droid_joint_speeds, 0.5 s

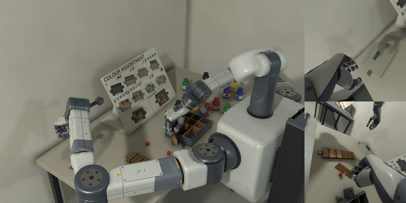R joints 87 42 -95 125 64 -46 30, 439 -8 883, 5 10 -99, 47 87 11, 0, tips 16 40 123, 24 51 125, 6 51 125, -10 40 63, -21 38 55. L joints 89 65 -77 96 72 -69 32, 615 369 972, 0 0 -100, -100 0 0, 30, tips 15 -24 124, 21 -69 126, 4 -69 125, -12 -70 122, -28 -72 109. Torso joints 604. Base. Camera -391 857 1833, 62 -56 -55, -68 -73 -2

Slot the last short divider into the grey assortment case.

[-0.20, 0.27, 0.29, -0.49, 1.49, -0.34, -2.26, 1.00, 0.000, 0.000, 0.000, 0.000, 0.000, 0.000, 0.000, 0.000, 0.000, 0.000, 0.000, 0.000, 0.000, 0.000, 0.000, 0.00, 0.00, 0.00, 0.00, 0.00, 0.00, 0.00, 0.68, 0.000, 0.000, 0.000, 0.000, 0.000, 0.000, 0.000, 0.000, 0.000, 0.000, 0.000, 0.000, 0.000, 0.000, 0.000, -0.001, 0.000, 0.000, 0.000]
